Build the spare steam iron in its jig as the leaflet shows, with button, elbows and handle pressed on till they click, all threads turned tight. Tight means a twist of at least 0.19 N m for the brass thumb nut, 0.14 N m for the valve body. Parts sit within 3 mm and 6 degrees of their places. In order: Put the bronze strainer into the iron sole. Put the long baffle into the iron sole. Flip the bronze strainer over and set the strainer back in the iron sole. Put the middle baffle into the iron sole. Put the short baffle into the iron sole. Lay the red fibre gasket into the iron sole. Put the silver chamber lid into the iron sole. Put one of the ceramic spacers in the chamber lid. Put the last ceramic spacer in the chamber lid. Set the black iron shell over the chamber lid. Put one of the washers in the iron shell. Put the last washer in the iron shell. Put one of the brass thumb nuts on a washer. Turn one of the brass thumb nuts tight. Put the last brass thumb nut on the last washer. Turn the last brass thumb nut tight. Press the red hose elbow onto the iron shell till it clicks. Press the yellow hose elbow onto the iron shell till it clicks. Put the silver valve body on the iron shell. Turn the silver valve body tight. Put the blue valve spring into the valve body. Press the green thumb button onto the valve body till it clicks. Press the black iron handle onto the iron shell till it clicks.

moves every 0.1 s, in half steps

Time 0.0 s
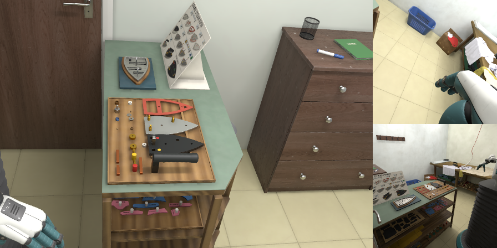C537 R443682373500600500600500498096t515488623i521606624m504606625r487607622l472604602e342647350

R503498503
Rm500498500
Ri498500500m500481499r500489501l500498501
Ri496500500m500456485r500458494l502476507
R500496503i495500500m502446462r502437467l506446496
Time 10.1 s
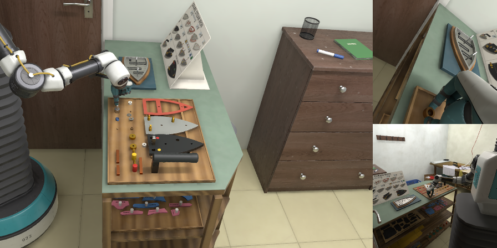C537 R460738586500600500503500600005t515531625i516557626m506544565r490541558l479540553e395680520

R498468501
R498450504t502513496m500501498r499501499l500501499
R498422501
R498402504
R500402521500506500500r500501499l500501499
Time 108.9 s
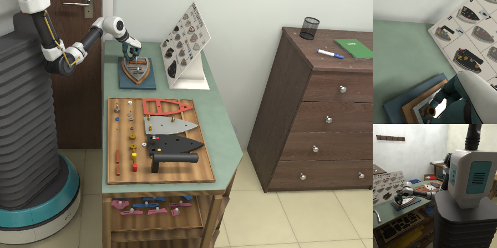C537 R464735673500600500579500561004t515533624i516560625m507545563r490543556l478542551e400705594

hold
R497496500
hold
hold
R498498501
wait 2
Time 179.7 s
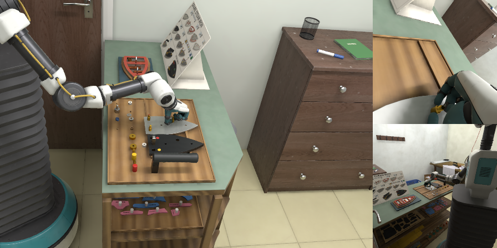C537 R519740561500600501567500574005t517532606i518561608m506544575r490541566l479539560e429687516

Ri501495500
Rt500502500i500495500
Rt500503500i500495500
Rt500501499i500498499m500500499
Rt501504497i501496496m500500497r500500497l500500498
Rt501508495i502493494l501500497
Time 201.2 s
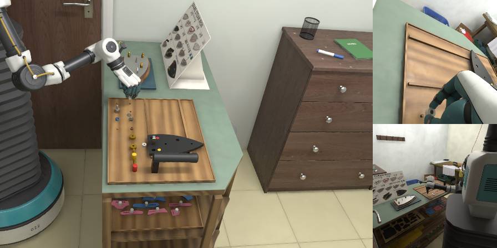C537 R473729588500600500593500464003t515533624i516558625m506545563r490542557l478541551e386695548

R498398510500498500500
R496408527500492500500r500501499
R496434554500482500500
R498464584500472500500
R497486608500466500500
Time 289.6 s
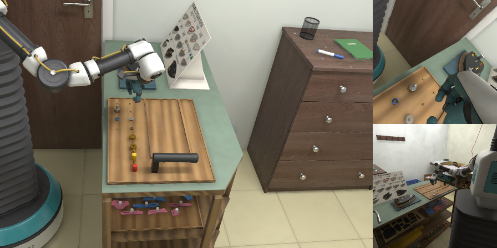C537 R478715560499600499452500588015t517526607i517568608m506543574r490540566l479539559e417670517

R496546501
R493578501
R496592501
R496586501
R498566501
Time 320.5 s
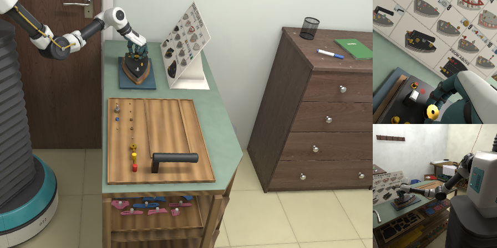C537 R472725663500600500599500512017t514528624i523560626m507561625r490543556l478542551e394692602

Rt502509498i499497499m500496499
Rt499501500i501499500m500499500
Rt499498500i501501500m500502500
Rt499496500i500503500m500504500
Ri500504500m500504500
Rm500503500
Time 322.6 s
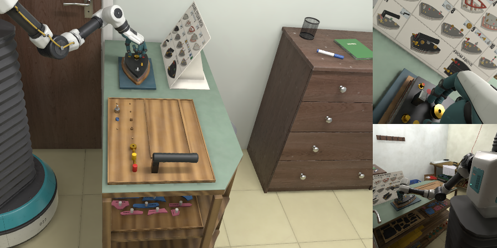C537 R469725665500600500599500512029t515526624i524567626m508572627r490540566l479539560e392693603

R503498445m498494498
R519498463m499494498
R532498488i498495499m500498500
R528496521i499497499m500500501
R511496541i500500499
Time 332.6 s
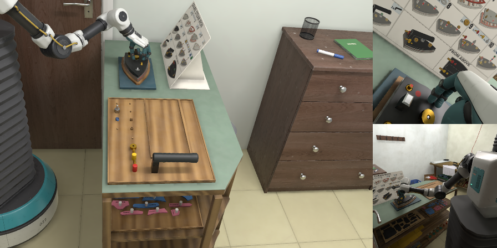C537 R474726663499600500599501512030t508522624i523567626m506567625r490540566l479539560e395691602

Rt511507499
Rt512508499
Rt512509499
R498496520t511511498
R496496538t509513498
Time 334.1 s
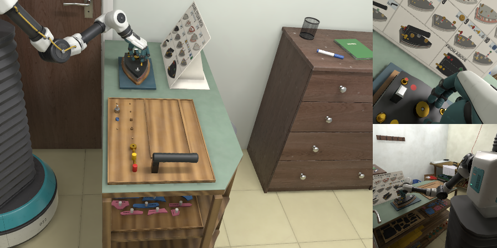C537 R474726659500600500599500512025t515527624i523567625m506567625r490540566l479539560e396692598

R499498548m500501500
R493496553i500501500
R480496541t508504500
R466496516t509509499
R466498485t503504499
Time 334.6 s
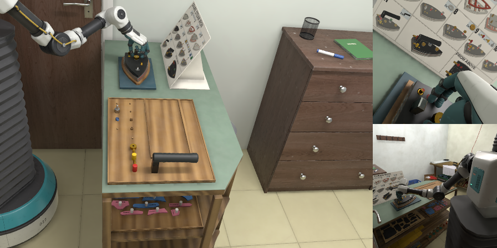C537 R471726668500600500599500512027t516526624i524567625m506567625r490540566l479539560e393691606

R479496463t500501500
R495494451
R503498445m500496499
R516498460t499499500m500494499
R531498484i499495500m500498500
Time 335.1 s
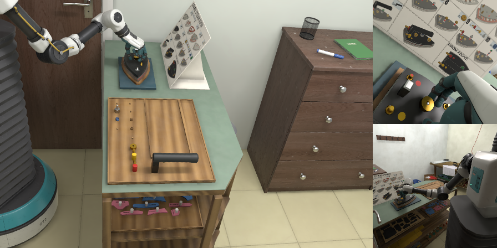C537 R470726659500600500599500512027t516527624i524570625m507567625r490540566l479539560e394694596

R529496515
R516496537i500499500m500501500
R499496548
R491494555t503502500
R477496541t509505500
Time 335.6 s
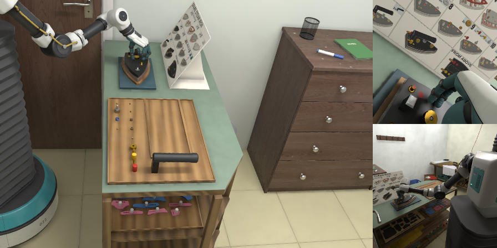C537 R474726665499600500599501512033t508519624i524567625m506567625r490540566l479539560e395690605

R466496519t510510500
R467498483t503505500
R480496462t500501500
R496496449t498499500
R501498446m499495499
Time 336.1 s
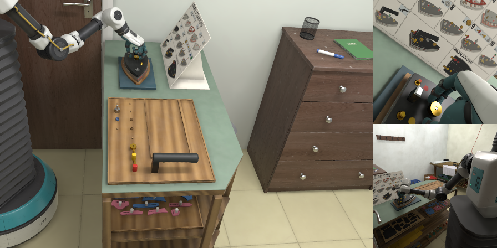C537 R469726663500600501599500512028t516527624i524568626m507571626r490540566l479539560e392694600

R514498461t499499500
R530498482
R529496515m501500500
R516496537m500501500
R500496550
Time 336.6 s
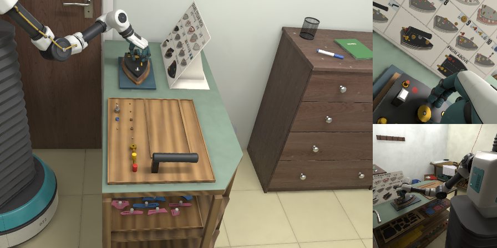C537 R475727661499600500599501512027t511525624i524567625m507567625r490540566l479539560e396692600

R493496553
R478496542t510504500
R463496521t514509500
R466498487
R480498462t501501500
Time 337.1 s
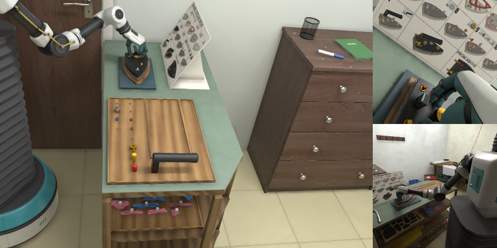C537 R470726668500600500599500512026t517527624i524567625m506568625r490540566l479539560e392692605

R496496449t498499500
R502498443m500496499
R516498460m500495499
R531498484
R521496516i499497499m500499500
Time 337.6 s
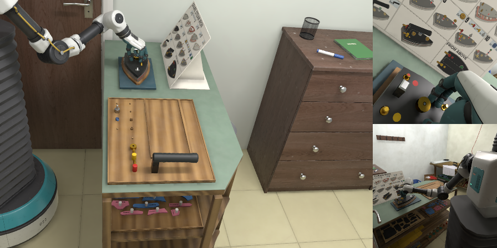C537 R472727658500600500599500512026t516526624i524567625m506567625r490540566l479539560e395693596

R497496534m500501500
R482496531i500501500m500501500
hold
hold
R499496498
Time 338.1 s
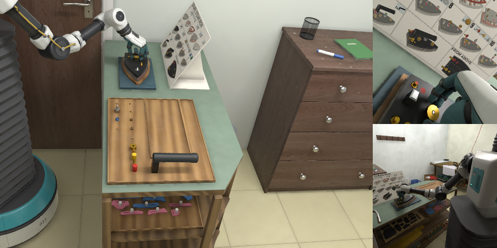C537 R472726663500600500599500512027t515526624i524567625m506567625r490540566l479539560e394692601

hold
Rt500496500i500504500m500504500
Rt500495500
hold
Rt500499500
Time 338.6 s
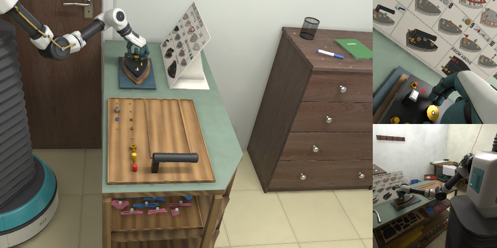C537 R472727663500600500599500512035t515521624i524571625m506571625r490540566l479539560e394692602

R497498500500490500500m500501500
R497498497500462500500
R497498497500434500500
R499498496502418499500
R499498498502416499500
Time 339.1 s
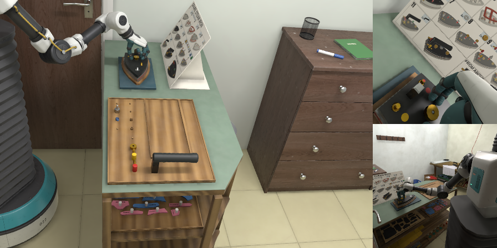C537 R472727663500600500588500548035t515522624i524571625m506572625r490540566l479539560e397693593

R499498498500416500500
R497498500500424500500
R497496500501454502500t499500500
hold
R497496500500498500500
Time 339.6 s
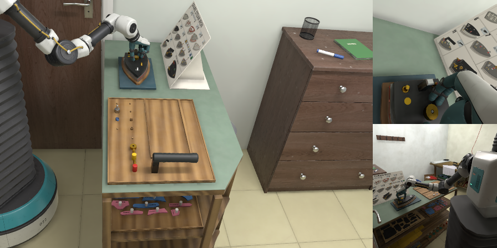C537 R472727663499600500555500584035t515522624i524571625m506572625r490540566l479539560e405688585

hold
hold
R497496497
R497494497
hold
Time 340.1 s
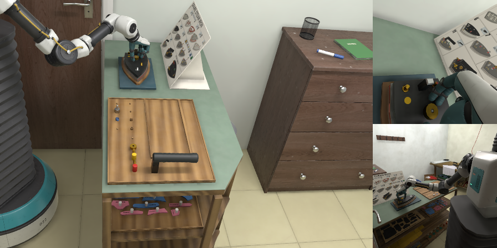C537 R472727663500600500555500584035t515522624i524571625m506572625r490540566l479539560e405688585

hold
hold
Rt500505500i500496500m500495500
hold
Ri500496500m500495500
Rt500504500i500496500m500495500
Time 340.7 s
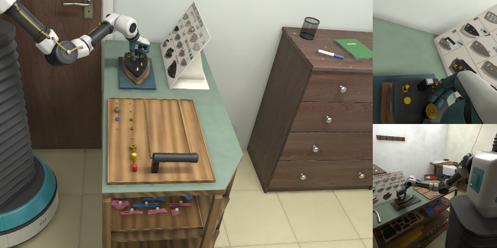C537 R472726663500600500555500584026t515526624i524567625m506566625r490540566l479539560e405688585

Ri500496500m500495500
Rt500501500i500495500m500495500
Rt500499500i500495500m500495500
Ri500495500m500495500
Rt500505499i500498499m500498499
Rt501515496i499494498m500495497r500500498l500501498
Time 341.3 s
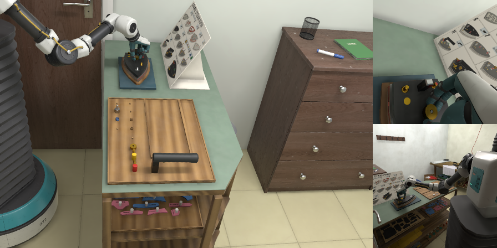C537 R472726663500600500555500584019t515526624i524561626m506560626r490540566l479539560e405688585

Rt502524492i498490496m499491495r500500497l500500497
Rt503522493r500500497l501500497
Rt503516495i498492497m499492496r500500497l501500497
Rm500493497r500500497
Rr500500497l500500498
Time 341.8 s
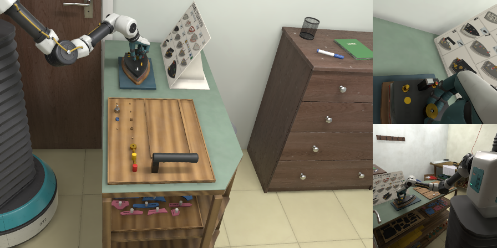C537 R472727663500600500555500584016t514530624i523562625m506559625r490540561l479539555e405688585

Rt503517495i499491497m500492497r500500497l500500498
Rt503520494i499490497m500491496l500500498
R497494500503502500500t504523492i498488496m500489495r500501498l500501498
R497494500503520500500t503516495i498491497m500493497r500501498l500501498
R497496500500542500500
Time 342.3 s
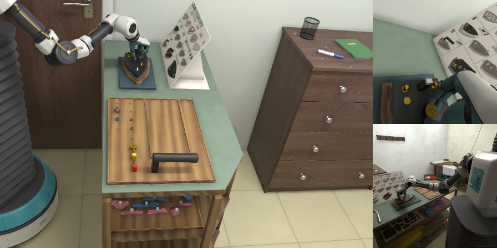C537 R472726663499600501558500581016t514530624i524561625m507560625r491540558l479540552e404689584

R496496501500554500500t503517495m499492497r499501499l500501499
R496494501500556500500t505520494i498490497m499491496
R496496501500556500500t507522493i498489496m499489495r499501499l500501499
R498496501497558500500t508523492i498488496m499488494r500502499
R497496503499558498500
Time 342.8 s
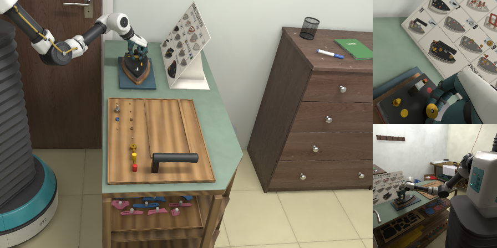C537 R472727663499600501589500546015t512530624i524561625m506559624r490542556l478542551e397693592

R497494503500558500500m500490496
R497494503500558500500
R497494503500554500500
R497496503500542500500t510524492
R498496501500530500500
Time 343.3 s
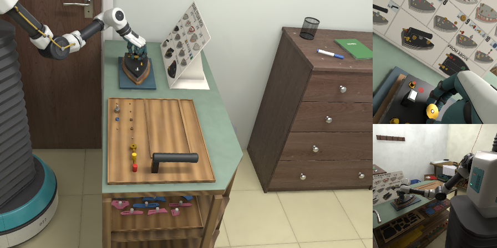C537 R471726663500600501600500502015t510530624i524560625m506559625r490543556l478542551e393692603

R498496501498522501500
R497496500498520501500
R497496500500520500500t510524491m499488494
R497496500500522500500
R497496500500534500500
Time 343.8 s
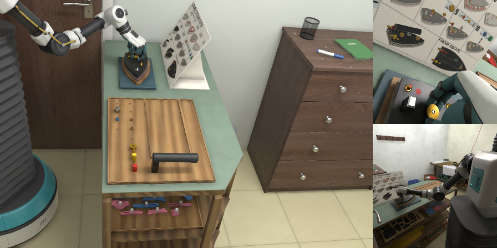C537 R471726663499600501599501484015t513530624i524560625m505560625r490543556l478542551e392690608

R500496500500544500500
R500496500499540498500
R497494500499528498500
R499494498500522500500
R499496498500520500500t510523492
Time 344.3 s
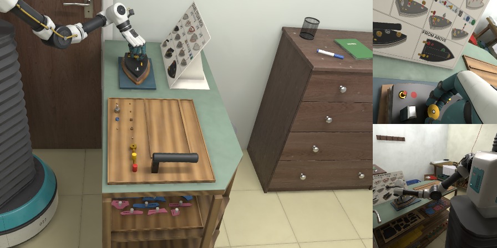C537 R472726664500600501591500458015t513530624i524559625m505560625r490543556l478542551e393686616

R499496498500520500500
R497496500500520500500
R497494500500520500500
R497496500500520500500
R497496500500520500500
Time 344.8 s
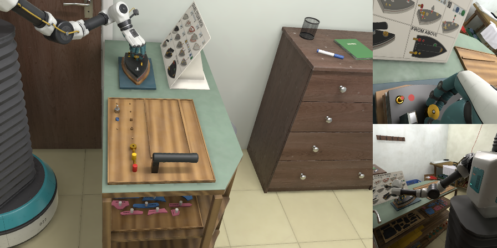C537 R472726664500600500582500443015t514530624i524559625m505560625r490543556l478542551e394683620

R497496500500520500500
R497496500500518500500
R497494500500518500500
R497494500500512500500
hold
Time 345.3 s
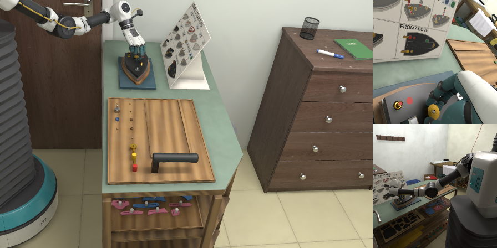C537 R472726664500600500574500433015t514530624i524559625m505561625r490543556l478542551e395679624

R496496498500502500500
hold
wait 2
R499496498500514500500
R499496498500524500500
R497494500500530500500t510524491
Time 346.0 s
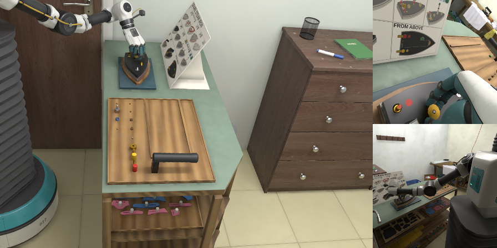C537 R472726664500600500568500427015t513530624i524559625m505561625r490543556l478542551e396676626

R497496500500530500500
R497496500500520500500
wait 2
Rt509518494i498492497m500489495
Rt503506499i499497499m500496499
Rt500499500i500501500m500501500
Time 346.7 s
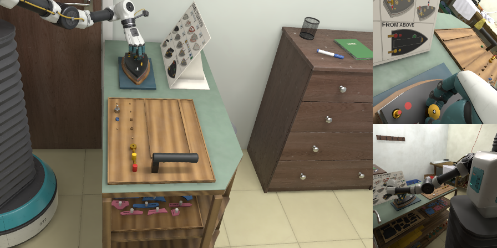C537 R472726664500600500558500419016t512530624i524559625m505562625r490543556l478542551e397671630

Rt501497500i500503500m500503500
Rt501495500i500505500m500504500
Rt502491500i500511500m500510499r500498504l500499504
Rt502494500i499511500m501508499r500499504l500499503
Rt502497500i499506500m501504500r500498507l501498505
